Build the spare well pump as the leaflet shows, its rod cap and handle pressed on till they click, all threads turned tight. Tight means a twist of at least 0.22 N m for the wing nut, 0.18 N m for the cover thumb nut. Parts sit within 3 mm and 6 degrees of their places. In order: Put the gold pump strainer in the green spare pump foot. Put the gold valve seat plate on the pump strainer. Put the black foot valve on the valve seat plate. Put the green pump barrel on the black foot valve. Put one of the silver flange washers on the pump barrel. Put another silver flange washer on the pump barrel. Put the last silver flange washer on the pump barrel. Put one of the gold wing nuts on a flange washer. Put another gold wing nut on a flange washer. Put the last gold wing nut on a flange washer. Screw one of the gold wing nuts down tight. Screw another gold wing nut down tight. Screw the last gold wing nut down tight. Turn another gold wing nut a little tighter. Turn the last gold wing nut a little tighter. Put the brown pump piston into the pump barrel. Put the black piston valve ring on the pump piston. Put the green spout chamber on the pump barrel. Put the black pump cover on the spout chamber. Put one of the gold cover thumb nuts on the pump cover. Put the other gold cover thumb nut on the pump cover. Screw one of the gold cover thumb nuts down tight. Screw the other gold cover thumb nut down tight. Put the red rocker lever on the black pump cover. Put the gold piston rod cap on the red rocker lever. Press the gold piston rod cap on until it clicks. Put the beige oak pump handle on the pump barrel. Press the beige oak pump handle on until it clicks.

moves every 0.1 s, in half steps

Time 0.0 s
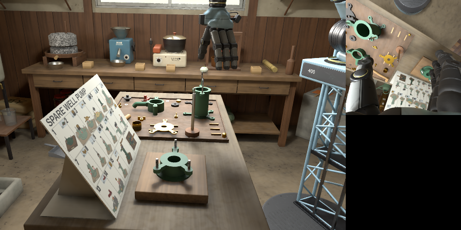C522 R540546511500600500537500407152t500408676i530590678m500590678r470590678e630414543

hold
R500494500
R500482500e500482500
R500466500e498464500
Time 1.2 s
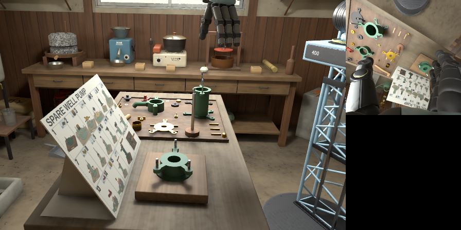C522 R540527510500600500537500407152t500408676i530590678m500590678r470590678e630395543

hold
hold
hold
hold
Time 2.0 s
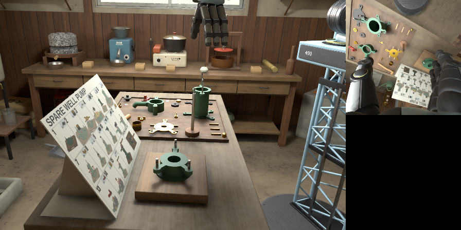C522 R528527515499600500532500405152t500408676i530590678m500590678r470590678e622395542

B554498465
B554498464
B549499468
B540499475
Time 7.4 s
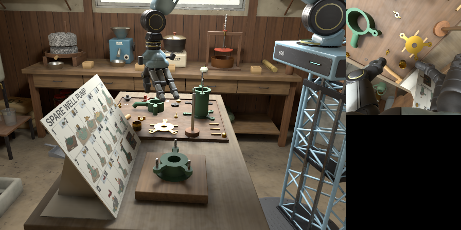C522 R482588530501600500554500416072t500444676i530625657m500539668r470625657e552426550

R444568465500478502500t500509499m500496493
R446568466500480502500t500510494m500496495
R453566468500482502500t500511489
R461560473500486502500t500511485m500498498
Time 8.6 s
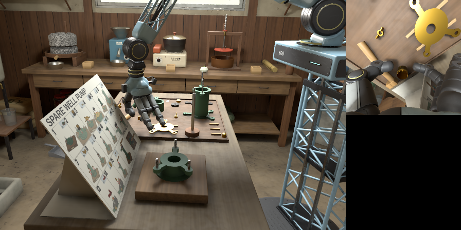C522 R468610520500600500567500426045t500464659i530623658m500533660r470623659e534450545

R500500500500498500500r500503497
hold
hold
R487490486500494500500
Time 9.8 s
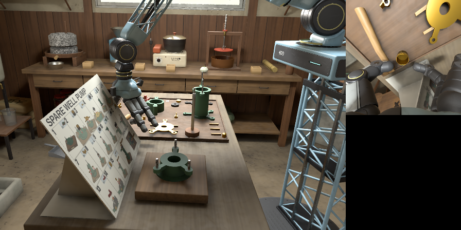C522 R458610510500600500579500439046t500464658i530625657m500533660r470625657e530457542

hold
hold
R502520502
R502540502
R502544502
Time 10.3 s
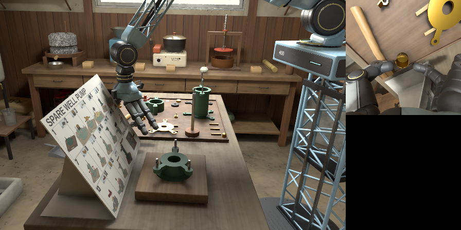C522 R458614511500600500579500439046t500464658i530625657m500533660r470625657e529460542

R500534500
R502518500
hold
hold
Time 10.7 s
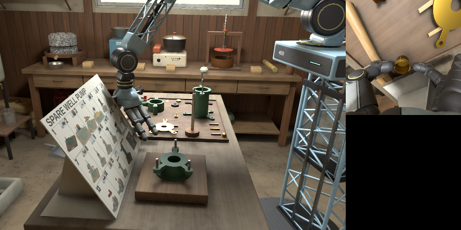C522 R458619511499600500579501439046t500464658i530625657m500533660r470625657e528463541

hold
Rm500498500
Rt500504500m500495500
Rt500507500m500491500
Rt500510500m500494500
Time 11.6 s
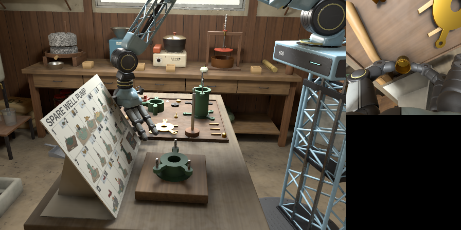C522 R458619511500600500579501439032t500470658i530624657m500525660r470624658e528463542

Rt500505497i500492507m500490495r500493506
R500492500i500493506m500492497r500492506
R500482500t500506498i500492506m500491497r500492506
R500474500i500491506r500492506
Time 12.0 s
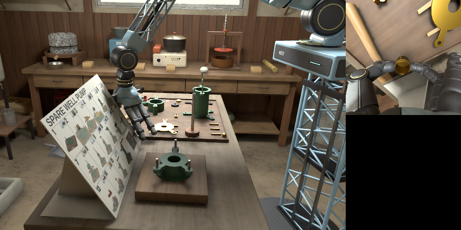C522 R458616511499600500579501439029t500471657i530614666m500523659r470614666e528462542

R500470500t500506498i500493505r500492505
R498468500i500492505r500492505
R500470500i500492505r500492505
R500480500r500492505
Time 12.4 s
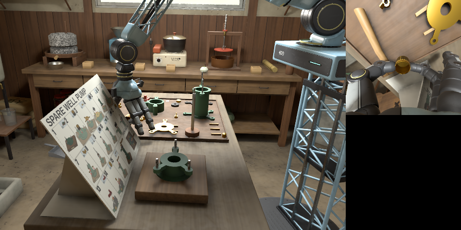C522 R458610511499600500579501439029t500471657i530604672m500524659r470604672e530457542

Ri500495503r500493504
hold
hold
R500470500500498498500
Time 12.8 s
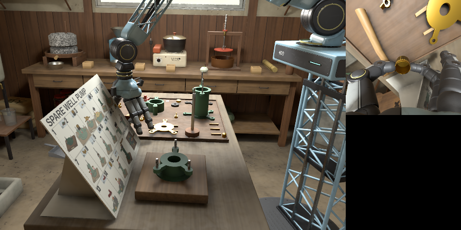C522 R458609511500600500579500439029t500471657i530601674m500524659r470599675e530457543

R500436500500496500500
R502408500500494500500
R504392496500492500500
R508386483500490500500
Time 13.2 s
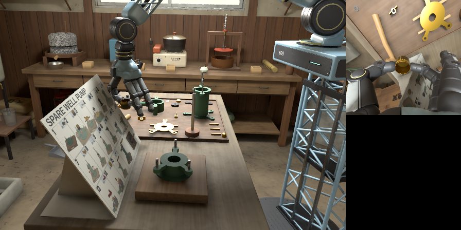C522 R458588510499600500582501443029t500471657i530600674m500524659r470599675e537445545

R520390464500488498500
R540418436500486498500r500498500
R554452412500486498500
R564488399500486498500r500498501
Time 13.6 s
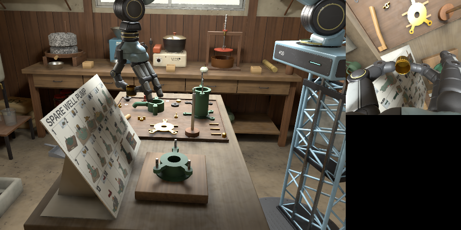C522 R466574498500600500587501451029t500471657i530600674m500524659r470596675e545433541

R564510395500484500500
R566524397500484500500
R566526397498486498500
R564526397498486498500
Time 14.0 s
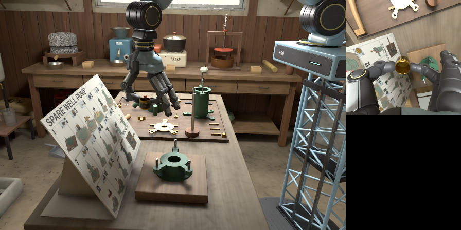C522 R482579472500600500593500462029t500471657i530600674m500524659r470596676e546431528

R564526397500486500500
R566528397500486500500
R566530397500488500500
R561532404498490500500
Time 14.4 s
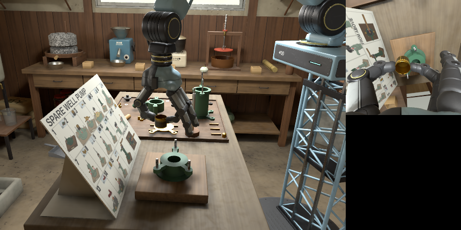C522 R496585450500600501596500471029t500471657i530600674m500524659r470596676e547433514

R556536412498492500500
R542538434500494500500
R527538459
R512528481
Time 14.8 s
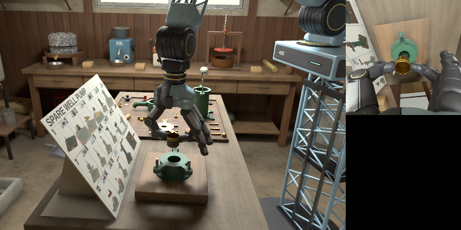C522 R504593437500600501597500475029t500471657i530600674m500524659r470596676e546438501

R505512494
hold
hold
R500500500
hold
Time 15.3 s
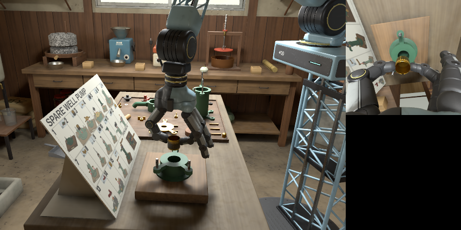C522 R504594436500600500597500475029t500471657i530600674m500524659r470596676e546439500

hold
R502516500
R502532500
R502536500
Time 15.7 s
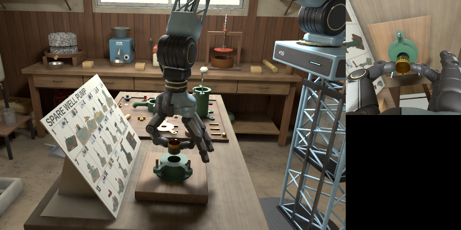C522 R504599436500600500597500475029t500471657i530600674m500524659r470596676e545441499

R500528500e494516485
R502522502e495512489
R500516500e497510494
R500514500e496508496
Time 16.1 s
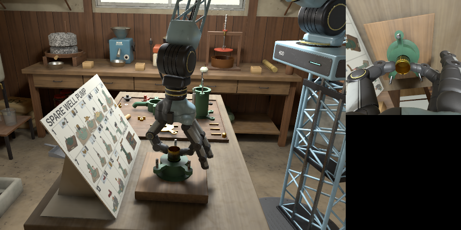C522 R504603436500600500597500475029t500471657i530600674m500524659r470596676e543444497

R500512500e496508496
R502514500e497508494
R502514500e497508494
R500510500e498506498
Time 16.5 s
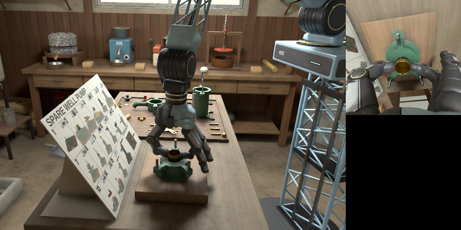C522 R505606436500600500597500475029t500471657i530600674m500524659r470596676e542446496

R500506502e498504500
R500502502
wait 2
Rt500504499m500493498r500499500
Rt500501499m500497499r500499500
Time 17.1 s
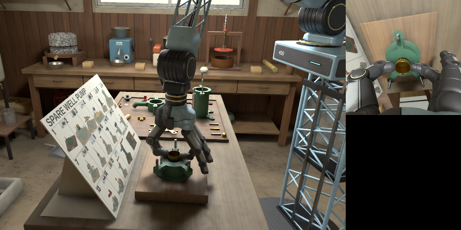C522 R504607436500600500597500475030t500471657i530600674m500524660r470595676e542447496

Rt500499500m500500499r500501500
Rm500501500r500501500
Rt500499500
Rt500499500m500501500
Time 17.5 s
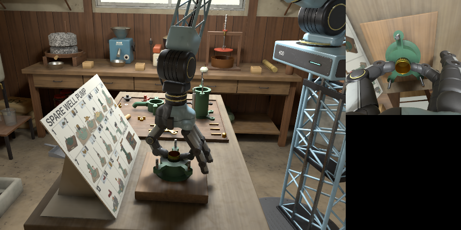C522 R504607436500600500597500475033t500469657i530600674m500525660r470596676e542447496

Rt500497500m500503500
Rt500494500i500508495m500506499r500509495
Rt500496500i500514491m500505500r500516491
Rt500499500i500514491r500520487
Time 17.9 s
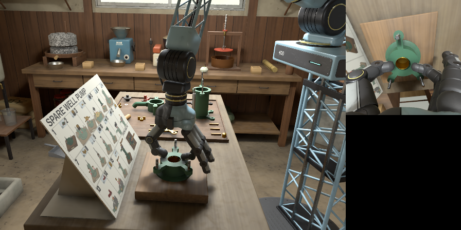C522 R504607436500600500597500475042t500465657i530607670m500530660r470604672e542447496

Ri500514490r500516489
Ri500511491r500513490
Rt500501501r500508493
Ri500504496r500505496
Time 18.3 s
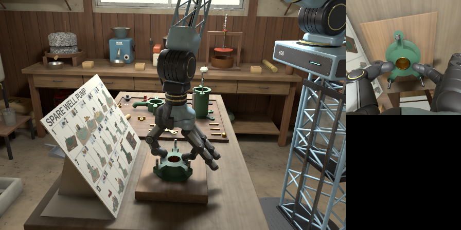C522 R504607436500600500597500475042t500466657i530621661m500531660r470622659e542447496

Ri500505496
R500496502t500503500i500504496m500498500r500501499
R500474514500504500500m500498499
R498452532500512500500t500507497i500498502m500490496r500498502
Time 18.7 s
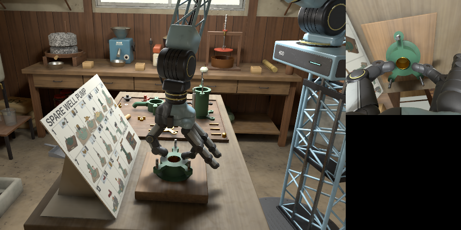C522 R504605437500600500596500473039t500468658i530624658m500530660r470622659e543445497

R497448564498536498500t500502500i500501499m500498500r500502498
R496456590498560498500t500504499i500498502m500494499r500502498
R494466602500574498500t500499501i500501499m500503502r500503497
R496474602500580498500i500504496r500505496
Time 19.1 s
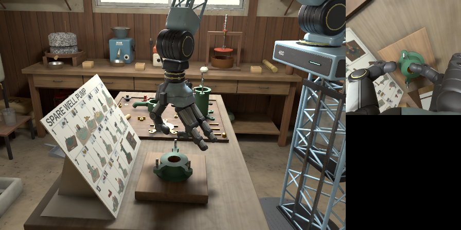C522 R504595455500600499579499438030t500472657i530621660m500524659r470621661e548433506

R495480598498582498500i500504496
R493484596498582498500m500501501r500503497
R496486590500582498500i500504496
R498486586500582498500
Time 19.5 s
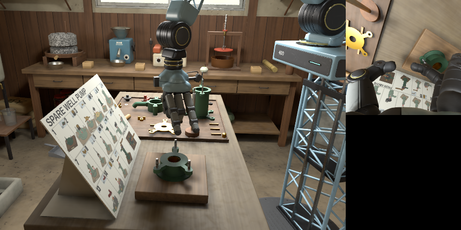C522 R503591476500600497527497404034t500470658i530622660m500528660r470625657e553425513

R496484584498580500500
R496484586498580500500
R496486586500582500500e521478508
R496488584500580500500e519480506
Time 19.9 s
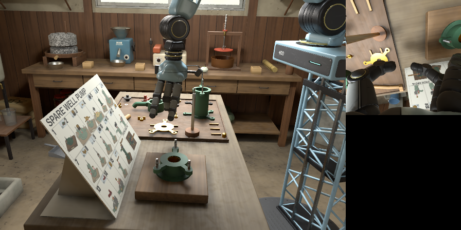C522 R502588494498600496465496407034t500470658i530622659m500528660r470625657e558420518

R496492584500580500500e515486510
R498504590500582500500e505494511
R498526588500580502500e487510507
R497550578500580502500i500504496e470528503
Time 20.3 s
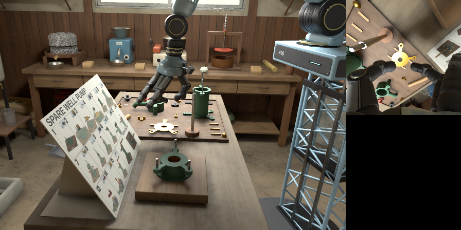C522 R502589513495600497417494445034t500470658i530622659m500528660r470625657e558419521

R497578558500576502500e451550490
R500594536500568502500e442566481
R500588516502546502500e448564484
R502568504502524502500
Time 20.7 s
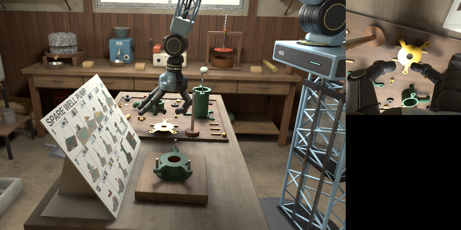C522 R501607522494600499401494492034t500470658i530622659m500527660r470625657e547431519

R502538500502510502500
R500516498
R500506498500500500500
hold
